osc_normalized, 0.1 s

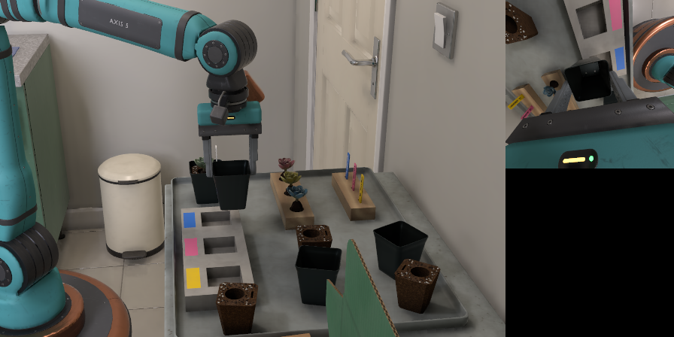R 527 -303 141, 1 0 -100, -100 8 -1, 68. Camera 395 -1440 651, 14 90 -41, 99 -15 -1

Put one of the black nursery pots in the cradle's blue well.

[-0.022, 0.008, -0.043, 0.002, 0.009, 0.012, -0.24]
